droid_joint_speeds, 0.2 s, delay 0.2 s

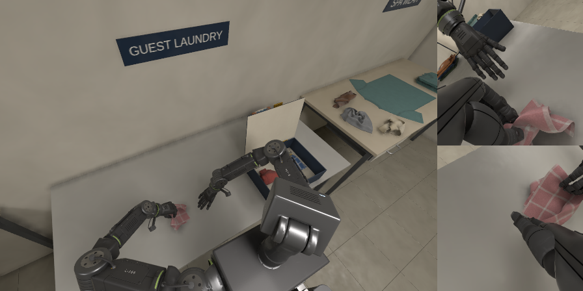R joints 88 22 -123 97 89 -41 -16, 432 -38 77, 0 -34 -94, 0 94 -34, 25, tips 47 87 63, 23 121 81, 3 129 85, -14 119 85, -33 103 71. L joints 77 56 -111 95 126 -39 -79, 446 194 84, 0 -6 -100, -1 100 -6, 0, tips 12 -30 104, 18 -44 106, 4 -41 106, -10 -39 103, -23 -39 92. Torso joints 805. Base. Camera 29 197 1116, 55 -32 -77, -46 -89 5

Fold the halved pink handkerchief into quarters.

[-0.10, -0.22, 0.05, -0.19, -0.02, -0.02, 0.08, 0.69, 0.000, 0.000, 0.000, 0.000, 0.000, 0.000, 0.000, 0.000, 0.000, 0.000, 0.000, 0.000, 0.000, 0.000, 0.000, 0.00, 0.00, 0.00, 0.00, 0.00, 0.00, 0.00, 1.00, 0.000, 0.000, 0.000, 0.000, 0.000, 0.000, 0.000, 0.000, 0.000, 0.000, 0.000, 0.000, 0.000, 0.000, 0.000, 0.000, 0.000, 0.000, 0.00]
